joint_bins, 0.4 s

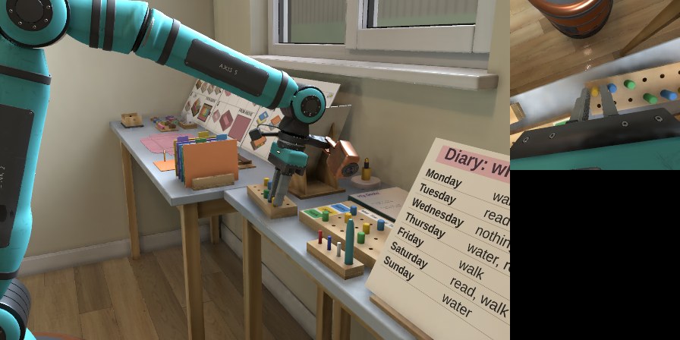R joints 19 11 104 1 81 2, 643 -197 45, -26 10 -96, 36 93 0, 20. Camera -9 -943 404, 60 75 -28, 78 -62 -2

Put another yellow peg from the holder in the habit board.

128 128 128 128 128 128 1
